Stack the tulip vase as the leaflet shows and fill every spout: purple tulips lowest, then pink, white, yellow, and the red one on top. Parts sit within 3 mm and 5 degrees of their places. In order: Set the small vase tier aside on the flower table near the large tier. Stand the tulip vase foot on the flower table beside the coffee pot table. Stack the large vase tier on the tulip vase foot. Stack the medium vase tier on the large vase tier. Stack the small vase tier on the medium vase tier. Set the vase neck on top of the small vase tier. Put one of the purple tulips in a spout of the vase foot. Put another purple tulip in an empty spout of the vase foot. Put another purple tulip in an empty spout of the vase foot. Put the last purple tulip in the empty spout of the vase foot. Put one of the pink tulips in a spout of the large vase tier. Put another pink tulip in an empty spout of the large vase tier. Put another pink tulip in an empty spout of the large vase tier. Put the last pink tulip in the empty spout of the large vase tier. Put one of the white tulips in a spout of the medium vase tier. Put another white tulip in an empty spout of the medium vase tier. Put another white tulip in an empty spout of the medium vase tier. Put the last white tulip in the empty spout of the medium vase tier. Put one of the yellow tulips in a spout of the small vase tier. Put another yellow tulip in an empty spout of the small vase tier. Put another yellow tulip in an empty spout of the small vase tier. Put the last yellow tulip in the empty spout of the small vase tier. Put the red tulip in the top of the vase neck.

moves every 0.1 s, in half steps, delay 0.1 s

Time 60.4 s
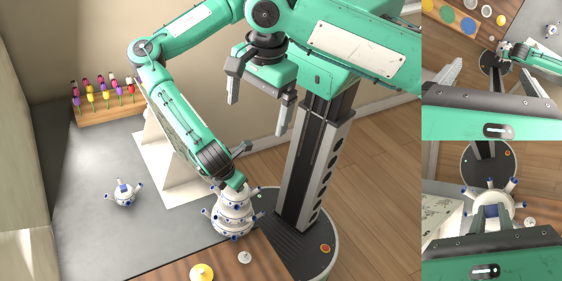C543 R524724433534588532569500428024e457648491 L523616384500600500432500574110e610583359

R500512502
R499512504
R501512504
R501510502
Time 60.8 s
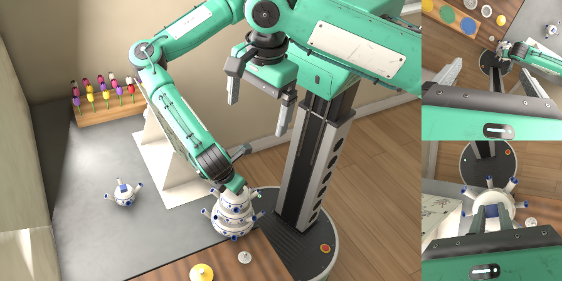C543 R524727433534588532569500428024e458650491 L523616384500600500432500574110e610583359

R500506502
hold
hold
R500500502
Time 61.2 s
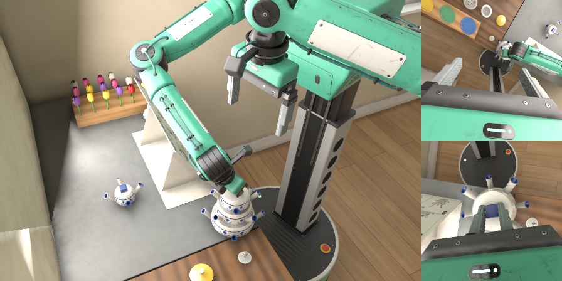C543 R524728433534588533569500428024e458651490 L523616385500600500432500574110e610583359

R500502502500500500526
hold
hold
hold
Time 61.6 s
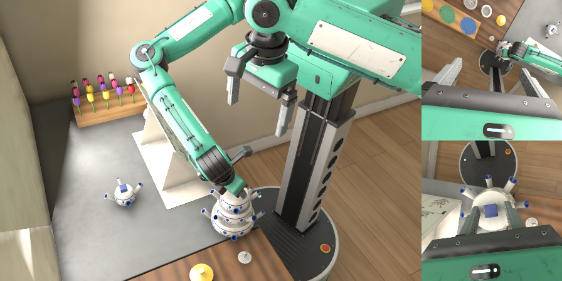C543 R524728433534588533569500428049e458651490 L523616384500600500432500574110e610583359

R499500504
R494488501e497486497
R487470493
R477448484
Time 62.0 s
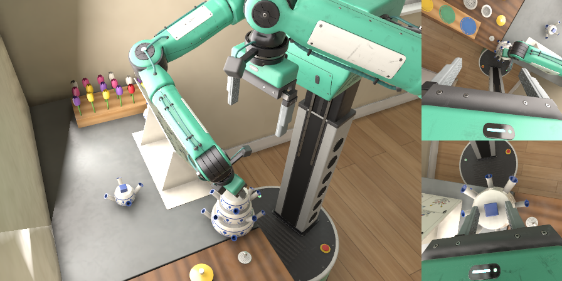C543 R523727432534588533569500428050e458650490 L523616384500600500432500574110e610583359

R465438482498500501500
R441444482497502505500
R415458486496506509500
R399474493493508511500e473462529
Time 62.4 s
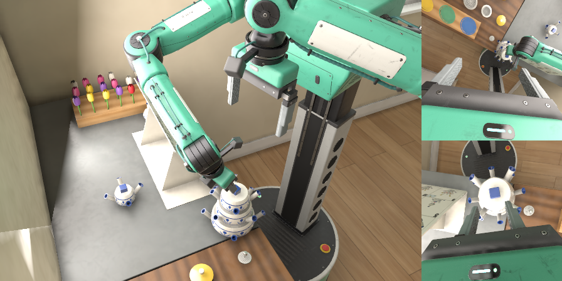C543 R513716428532590531568501427050e455643491 L523616384500600500432500574110e610583359

R394484498493510513500
R393492502492510515500
R394496506490510516500
R394502512490512516500
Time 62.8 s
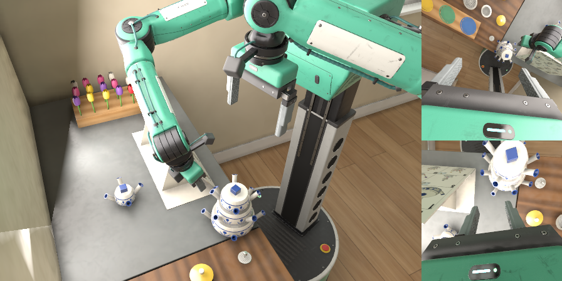C543 R490713427525594524563503422050e449636498 L523616384500600500432500574110e610583359

R397508521490512516500e477484546
R401520528490512516500
R404528533488512516500
R410540541488512516500
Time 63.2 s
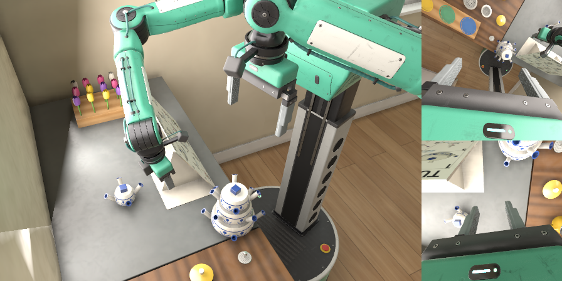C543 R468716431516598515555504417050e444633509 L523616385500600500432500574110e610583359

R415546546491512514500e487512556
R423552548491510512500e490512551
R426554546491510512500e493516550
R428556547491510512500e495522546
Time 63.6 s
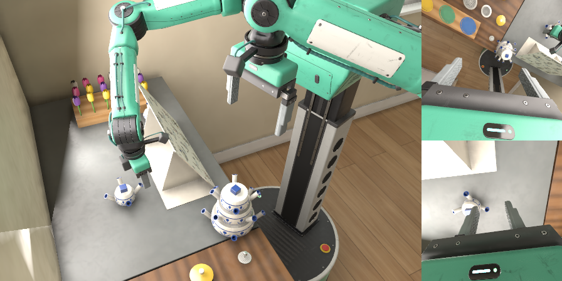C543 R450726440507600507548502412050e440635522 L523616385500600500432500574110e610583359

R429556547491508510500e498524545
R436550545492506508500e500522537
R448546539495504505500e501518523
R463532528497504503500e502514511
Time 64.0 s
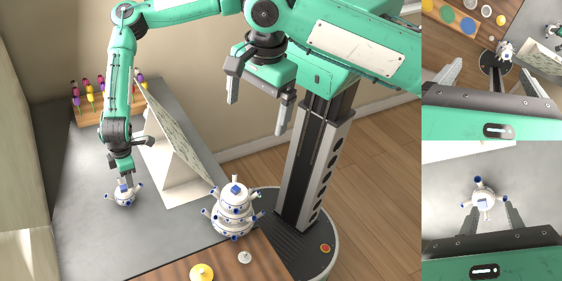C543 R435738450501600501543500410050e439639532 L523616385500600500432500574110e610583359

R475520519
R488508509
hold
hold
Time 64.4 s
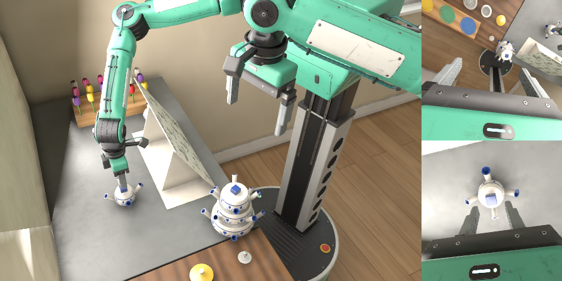C543 R430742453500600500542500409050e439641535 L523616385500600500432500574110e610583359

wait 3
R504496499
hold
hold
R502498500
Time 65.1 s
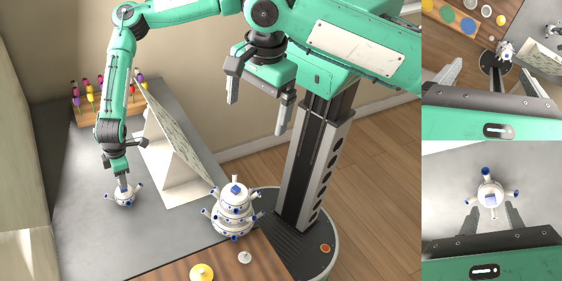C543 R431742453500600500542500409050e439641534 L523616385500600500432500574110e610583359

hold
R502502500
R501518502
R501536504
R501544506
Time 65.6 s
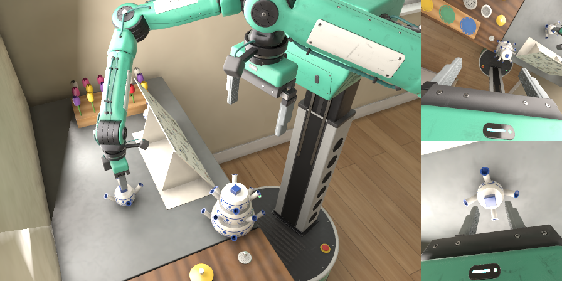C543 R431745453500600500542500409050e440642534 L523616385500600500432500574110e610583359

R501540504
R502534500
R502526500
R502514500
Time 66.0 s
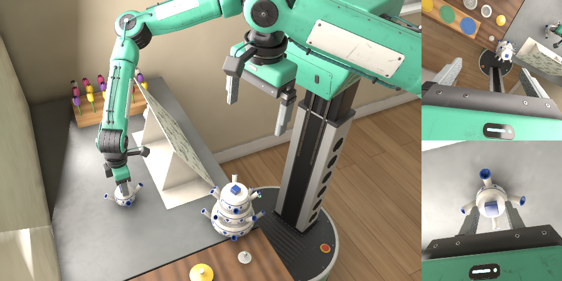C543 R430753453500600500542500409050e441648532 L523616385500600500432500574110e610583359

hold
hold
R502502500500500500460
R502502500500500500460
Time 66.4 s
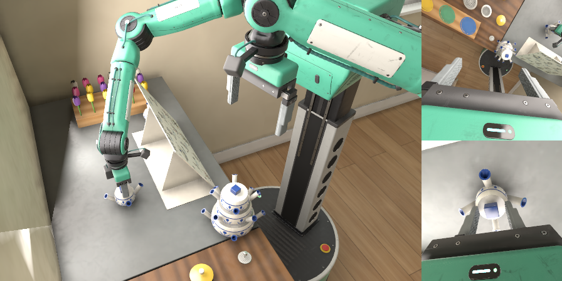C543 R430754453500600500542500409049e442649531 L523616385500600500432500574110e610583359

R504500501498498500460
hold
R503500503500500500500
hold
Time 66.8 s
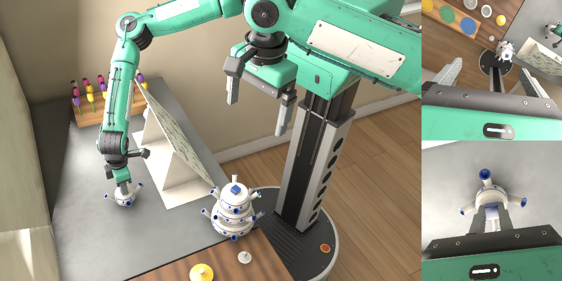C543 R430754453500600500542500409023e442649532 L523616385500600500432500574110e610583359

hold
hold
R501486502
R503468503
R505450497e491472502
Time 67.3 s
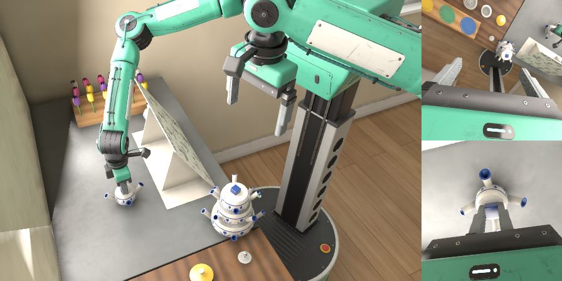C543 R431753453500600500542500409023e442648532 L523616385500600500432500574110e610583359

R510440492
R526430477500496500500
R542424461500494500500
R555426449500492500500
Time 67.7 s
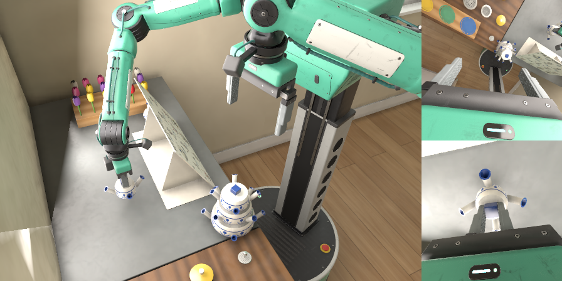C543 R434740450500600500544500410023e440642533 L523616385500600500432500574110e610583359

R561428442500492498500e501472453
R565432443500492498500e504474449
R567434442500490500500e506476448
R572438445500490500500e508480447
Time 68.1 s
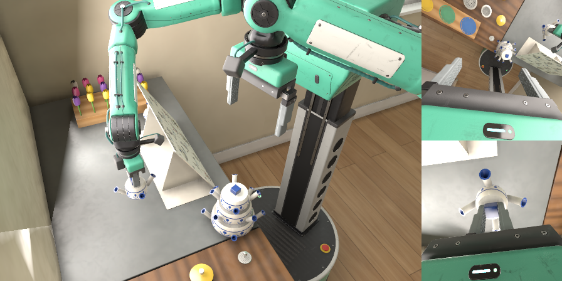C543 R447726438500600500549500413023e440635525 L523616385500600500432500574110e610583359

R576440448500490500500e511480443
R583446452500490500500e514482442
R588452457500488500500e516484440
R596460467500488500500e517488444
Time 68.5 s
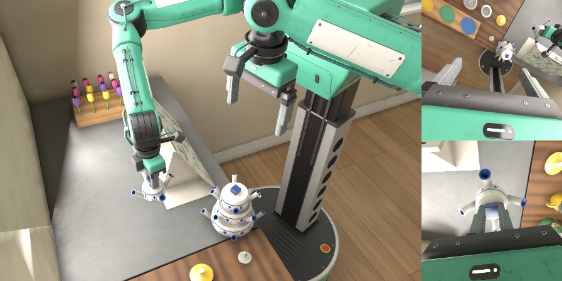C543 R464714426500600500555500417023e442631514 L523616385500600500432500574110e610583359

R600464476500490500500e519490447
R603470489500490500500e517488455
R605474500500490500500
R606480514500490500500
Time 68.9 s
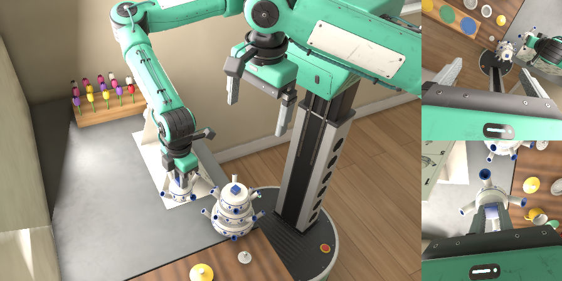C543 R485707422499600500562500421023e445627504 L523616384500600500432500574110e610583359

R605484524500490498500
R604494530500490498500
R603504534500492500500e518506465
R593512534500494500500
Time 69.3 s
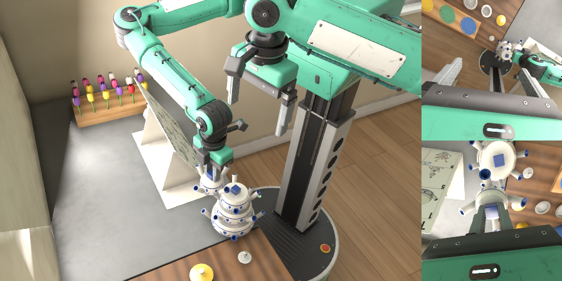C543 R507705426500600500567500426023e448627497 L523616385500600500432500574110e610583359

R577516530
R556518523500498498500
R537514517
R517506508
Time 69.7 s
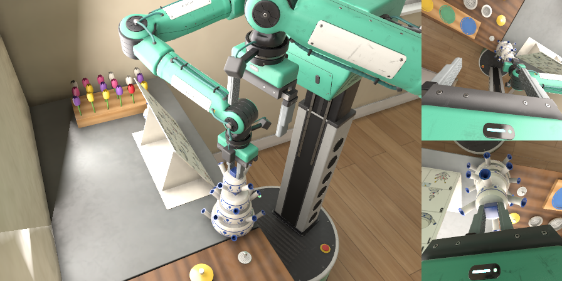C543 R522709432500600500569500428023e453631490 L523616384500600500432500574110e610583359

R507500506
hold
hold
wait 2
R499498504
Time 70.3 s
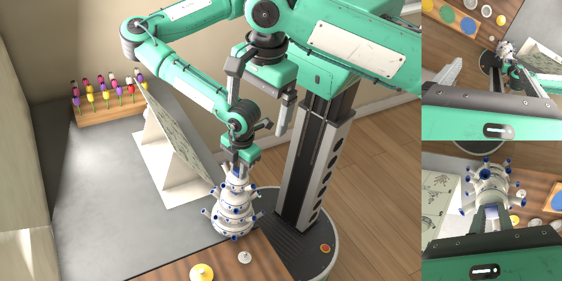C543 R523710432500600500569500428023e453632489 L523616384500600500432500574110e610583359

hold
R499498504
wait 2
R500504502500500502500
R498512500500498502500
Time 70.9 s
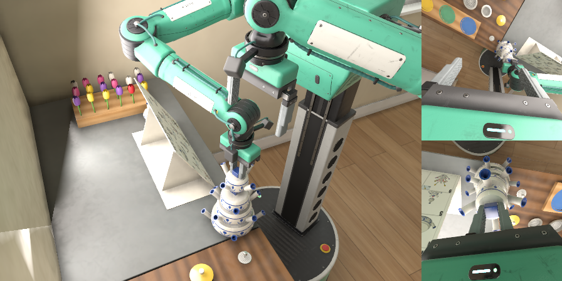C543 R523710432500600500569500428023e453632490 L523616384500600500432500574110e610583359

R498516500
R500516500
R500516502
R500516502
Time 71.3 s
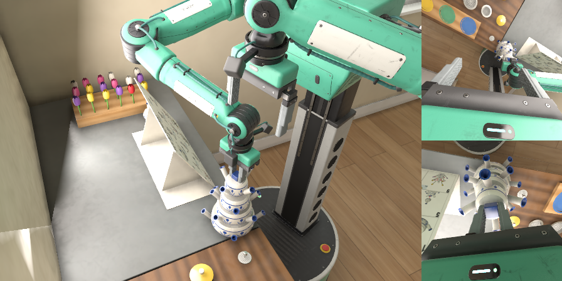C543 R523714432500600500570500428023e454634489 L523616384500600500432500574110e610583359

R499514504
R501512502
R501508502
hold
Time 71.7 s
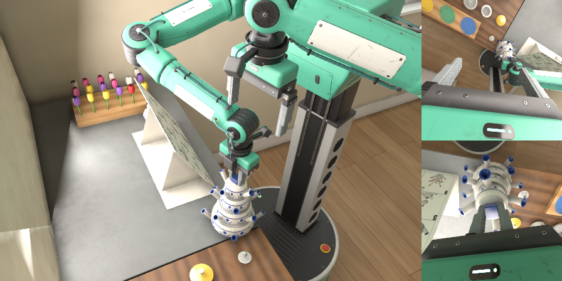C543 R523717432500600500570500428023e454636489 L523616384500600500432500574110e610583359

hold
R499500504500500500527
hold
hold
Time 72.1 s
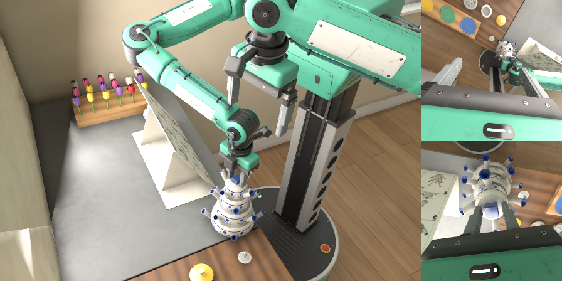C543 R523717432499600500570500428047e454636489 L523616384500600500432500574110e610583359

hold
R501492502
R501474502
R500454510500502500500
R497438522500504500500
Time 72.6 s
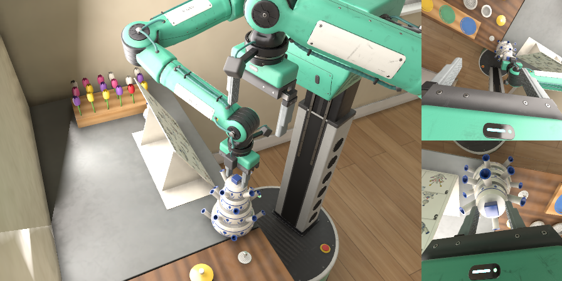C543 R523715432499600500570500428050e454635489 L523616384500600500432500574110e610583359

R491452547500510500500e476468531
R482490578500520500500
R475526597500528500494
R473548596500530500500
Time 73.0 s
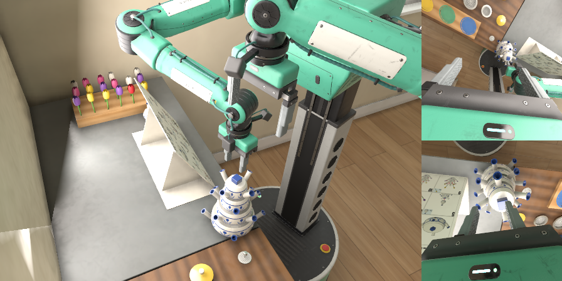C543 R521707441499600500564500423050e449629496 L523616384500600500432500574110e610583359

R471560590500530500500
R470566583500532500500
R470570577500532500500
R470572575500532500500
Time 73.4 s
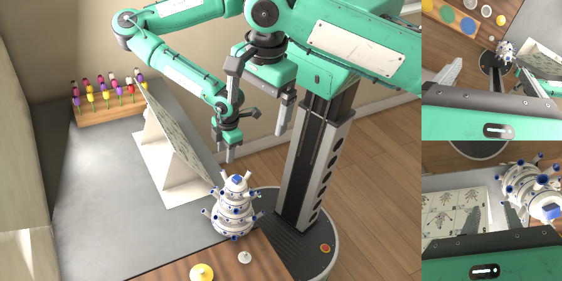C543 R514719460499600499544500410044e443638513 L523616385500600500432500574110e610583359

R470572575500532500500
R470570577502534500500
R471566581500536500500
R472562586500536500500
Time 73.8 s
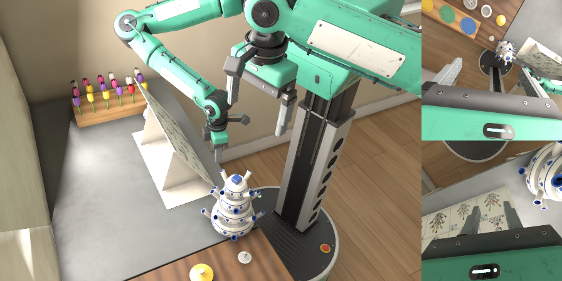C543 R507735476500600500521500402044e441647532 L523616385500600500432500574110e610583359

R475558591500536500500e506516596
R474552593500536500500
R472544594500536500500
R471536596500536500500
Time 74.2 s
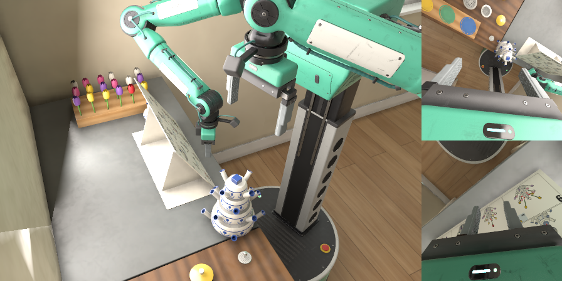C543 R501747495500600500494500400044e442651554 L523616385500600500432500574110e610583359

R471528600500538500500
R468520603500538500500
R466510603500538502500
R464502601500538502500
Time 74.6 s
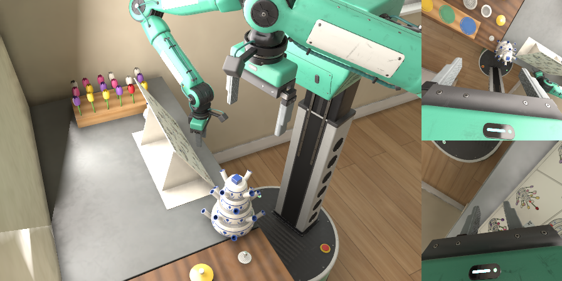C543 R494754516500600500467500406044e447648578 L522616385500600500432500574110e610583359

R463494598500536500500
R460486600500536500500
R457478597502536500500
R455472594502536500500
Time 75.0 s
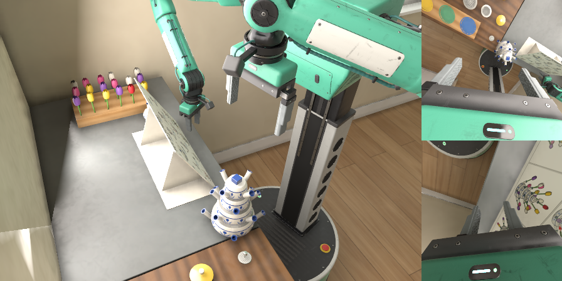C543 R485753538500600499443499418044e456636601 L522616385500600500432500574110e609583359

R451468587500534500500
R446464584500534500500
R435464577500534500500
R425468567500534500500e555458548
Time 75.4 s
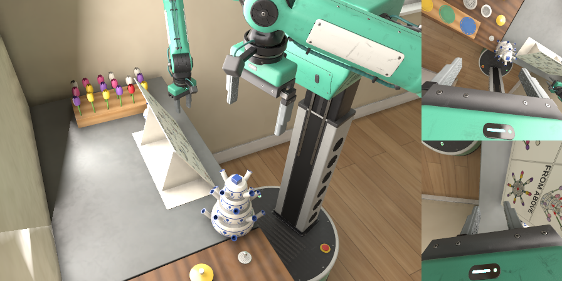C543 R474747557500600500423500436044e469621618 L522616385500600500432500574110e609583359

R414476552500532500500
R404484533500530500500
R403496512500524500500
R412506492500516502500
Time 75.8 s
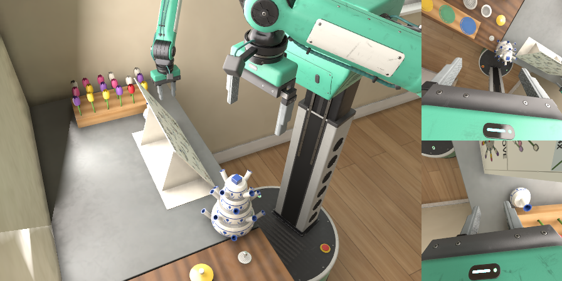C543 R456742569500600500410500456044e477615624 L523616385500600500432500574110e609583359

R430510482501508502500
R455508483
R476504488
hold
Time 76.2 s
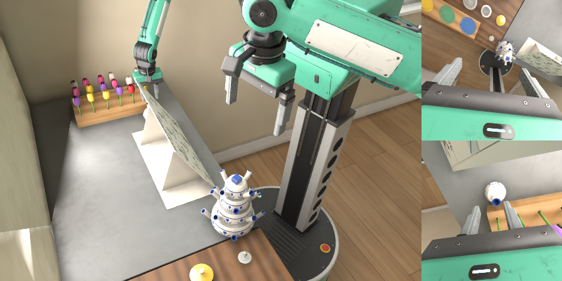C543 R440744566500600500407500463044e472619620 L522616385500600500432500574110e609583359

hold
hold
hold
R502500499
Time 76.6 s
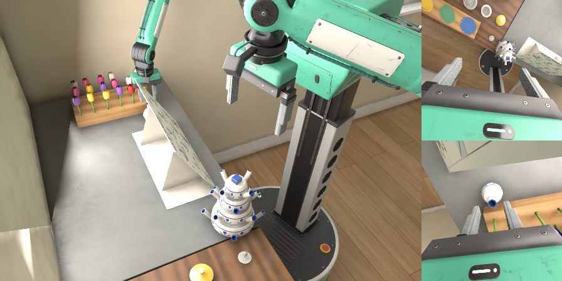C543 R439744565500600500407500463044e471619619 L523616385500600500432500574110e609583359

R502502499
R502518499
R501536496
R501544496
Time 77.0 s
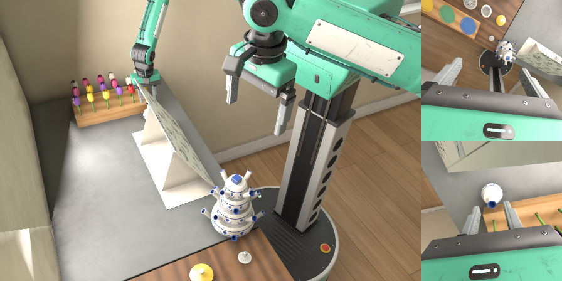C543 R439746565500600500407500463044e470620618 L522616385500600500432500574110e609583359

R502540499
R501534502500500500500
R502526500
R504514501
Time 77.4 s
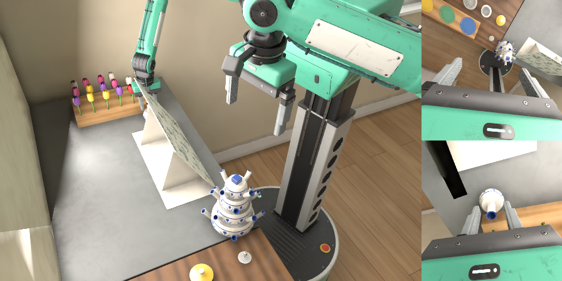C543 R439755565500600500407500463044e465624613 L522616385500600500432500574110e609583359

hold
hold
R502496500500500500460
R502496500500500500460
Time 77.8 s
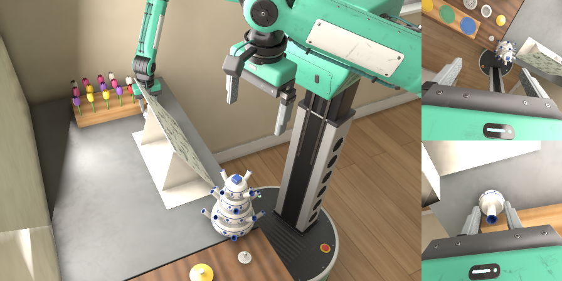C543 R439757565500600500407500463044e464625612 L522616385500600500432500574110e609583359

R502498500500500500470
hold
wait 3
R502498499
R503498497
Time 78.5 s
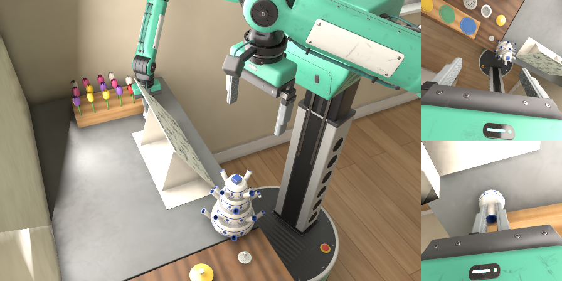C543 R439757565500600500407500463016e464625612 L522616385500600500432500574110e609583359

hold
hold
hold
R502482499
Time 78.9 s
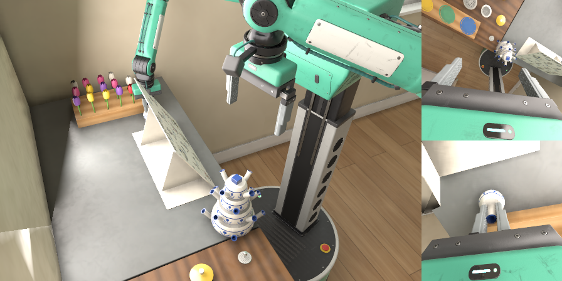C543 R439757564500600500407500463016e464626612 L522616385500600500432500574110e609583359

R504464499
R509448504
R520438511
R541430520500498500500
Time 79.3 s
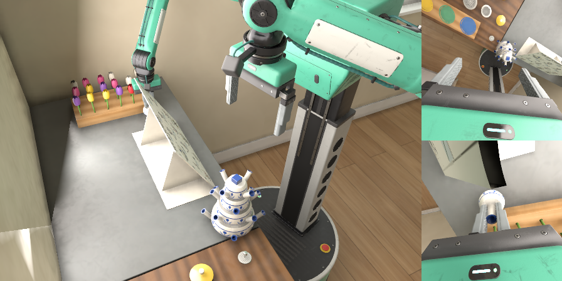C543 R440749565500600500407500463016e467622616 L522616385500600500432500574110e609583359

R557424528500496500500e569456557
R577430530500494500500
R592446521500494500500
R597482496500494500500
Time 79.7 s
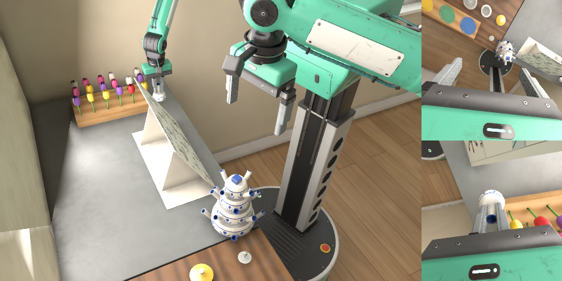C543 R453735571500600500409500460016e481613627 L523616385500600500432500574110e609583359

R592518468500492500500
R580542441500492498500
R567548425500494498500
R561542416500494498500
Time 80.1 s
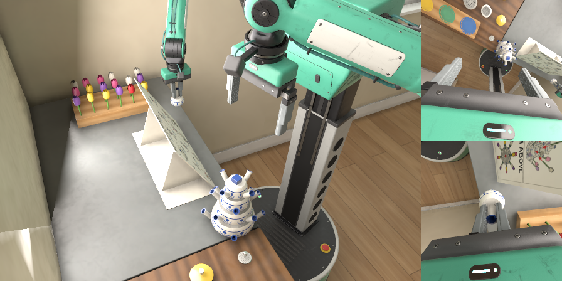C543 R471739562500600500411500455016e480613626 L523616385500600500432500574110e609583359

R560532409500494500500
R559522407500494500500
R557516404e427566409
R554510402500496500500e429564397
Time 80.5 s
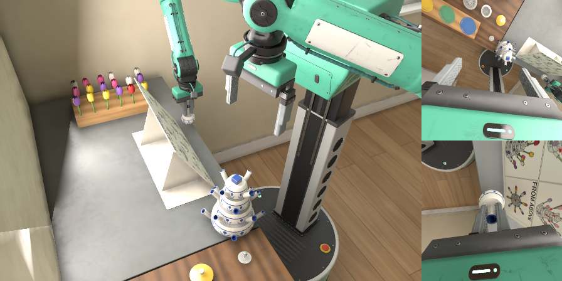C543 R483746543500600500413500451016e463627611 L522616385500600500432500574110e609583359

R550506399500494500500e439564393
R550502399500494500500
R550498399500496500500
R548492398500496500500
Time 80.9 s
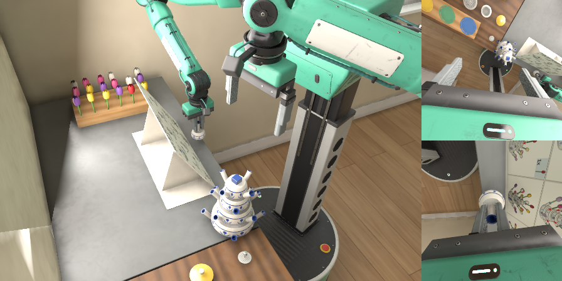C543 R493748521500600500414500448016e450641589 L522616385500600500432500574110e609583359

R546488398498494500500e474550381
R544486397498494500500
R541480396500494500500
R538472398500494500500
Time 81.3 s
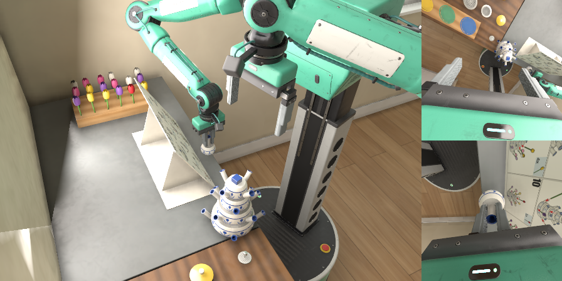C543 R503746499500600500416500445016e445652564 L523616385500600500432500574110e609583359

R538466400500494500500
R536454406500494500500e499502389
R533442411500492500500
R530426423498492500500
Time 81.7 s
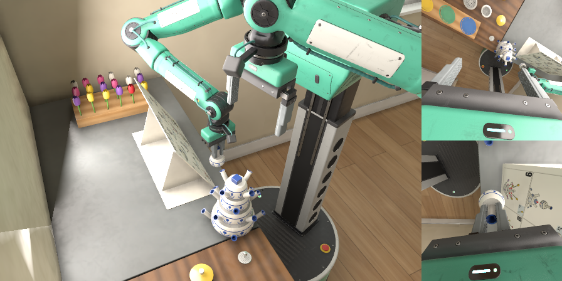C543 R511737478500600500419500441016e444657540 L523616385500600500432500574110e609583359

R530416433498494500500
R526408442500494500500
R524404448500492500500
R524404448500492500500e502450431
